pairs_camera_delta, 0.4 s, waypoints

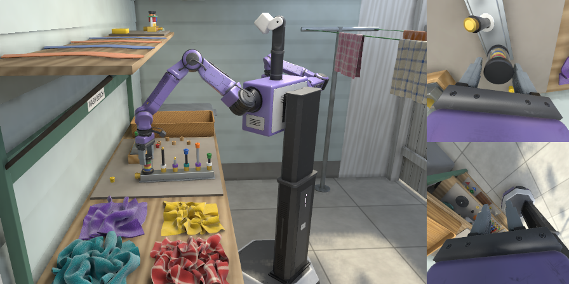R 362 -320 2325, 0 94 33, 91 14 -39, 33. L -315 82 1667, 0 94 33, -34 31 -89, 62. Base. Camera 749, 0 -94 -33

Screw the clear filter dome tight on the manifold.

R: position x=+0 y=+0 z=+0 | L: rotation rx=+0.0 ry=-0.1 rz=+0.0 grip=-17 | base forward=+0 left=+0 turn_left=+0.0
